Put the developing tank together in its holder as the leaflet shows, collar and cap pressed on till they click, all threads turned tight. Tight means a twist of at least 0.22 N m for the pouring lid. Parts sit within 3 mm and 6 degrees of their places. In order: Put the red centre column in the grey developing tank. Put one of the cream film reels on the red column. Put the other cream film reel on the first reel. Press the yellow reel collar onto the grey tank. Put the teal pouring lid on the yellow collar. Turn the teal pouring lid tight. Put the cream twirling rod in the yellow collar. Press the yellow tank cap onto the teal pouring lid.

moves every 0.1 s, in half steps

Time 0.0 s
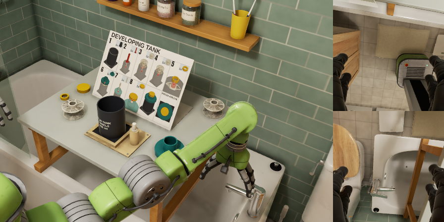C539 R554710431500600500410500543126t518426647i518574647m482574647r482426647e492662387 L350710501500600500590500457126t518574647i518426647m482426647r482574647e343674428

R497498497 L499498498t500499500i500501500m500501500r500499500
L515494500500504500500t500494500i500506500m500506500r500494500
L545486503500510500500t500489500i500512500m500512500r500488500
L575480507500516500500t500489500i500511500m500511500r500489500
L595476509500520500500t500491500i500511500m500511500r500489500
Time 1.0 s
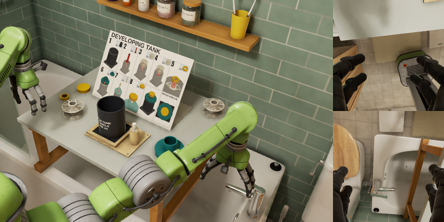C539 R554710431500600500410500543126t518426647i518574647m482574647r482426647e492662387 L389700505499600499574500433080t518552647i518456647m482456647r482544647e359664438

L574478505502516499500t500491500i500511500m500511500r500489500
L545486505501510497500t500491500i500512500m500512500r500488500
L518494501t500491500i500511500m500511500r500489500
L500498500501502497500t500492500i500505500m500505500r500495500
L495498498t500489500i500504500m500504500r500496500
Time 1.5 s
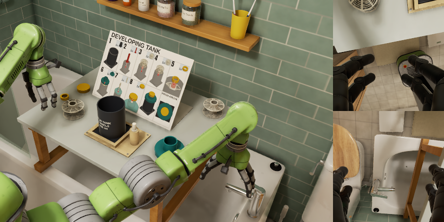C539 R554710431500600500410500543126t518426647i518574647m482574647r482426647e492662387 L397698506500600500570500429053t518539647i518469647m482469647r482531647e365661441

Lt500496499i500507498m500507498r500493498
Lt500499500i500501500m500501500r500499500
Lt500496500i500499500m500499500r500501500
Lt500489498i500512497m500512497r500488497 B502501499
Lt500479494i500528490m500528490r500472490 B508503498
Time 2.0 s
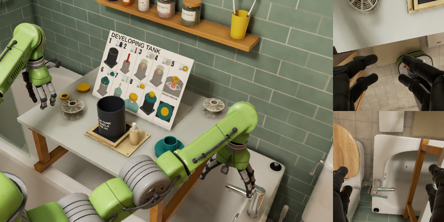C539 R554710431500600500410500543126t518426647i518574647m482574647r482426647e492662387 L398697507500600500570500428031t518526645i518479645m482479645r482521645e365661441

Lt500499500i500501500m500501500r500499500 B516506496
Li500487504m500487504r500513504 B524509494
Lt500510503 B531512492
R498500505 B537514491
Lr500503500 B543516489
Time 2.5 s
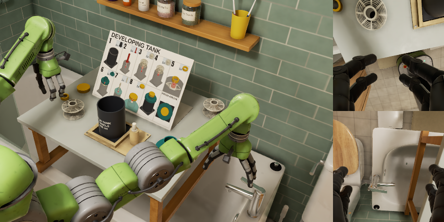C539 R558710443500600500411500545126t518426647i518574647m482574647r482426647e494662399 L403698522500600500568500427040t518529646i518472647m482472647r482528647e369661455

B547518488
B550519487
B551520487
B552520487
B551519487
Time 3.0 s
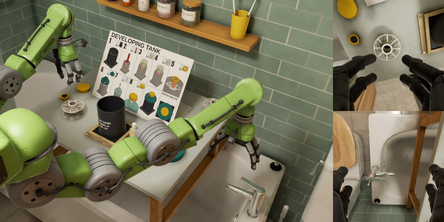C539 R564710460500600500413500549126t518426647i518574647m482574647r482426647e499662421 L413698546500600500565500424041t518529647i518472647m482472647r482528647e376661483

B549518488
B545517489
B540515489
B534513491
B527510493
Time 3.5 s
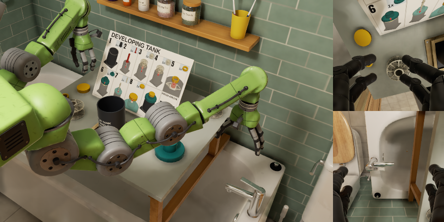C539 R571710478500600500415500553126t518426647i518574647m482574647r482426647e504662439 L424698570500600500561500421041t518529647i518472647m482472647r482528647e384661506

B520508495
B512505497
hold
hold
hold
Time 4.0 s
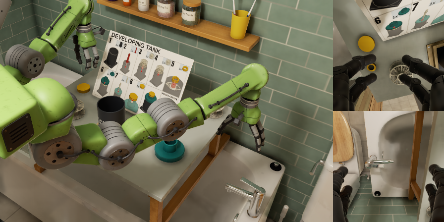C539 R572710480500600500415500553126t518426647i518574647m482574647r482426647e505662444 L425697574500600500561500421041t518529647i518472647m482472647r482528647e386661512

hold
hold
hold
hold
hold
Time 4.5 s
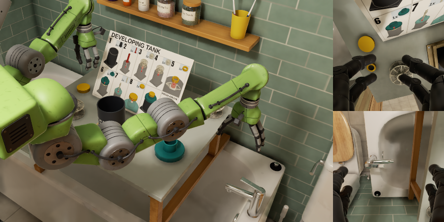C539 R573710481500600500415500553126t518426647i518574647m482574647r482426647e506662444 L426698574500600500561500421041t518529647i518472647m482472647r482528647e386661512

hold
L489494525505496493500
L482490557511492487500
L474482584515488482500
L470478596518486478500
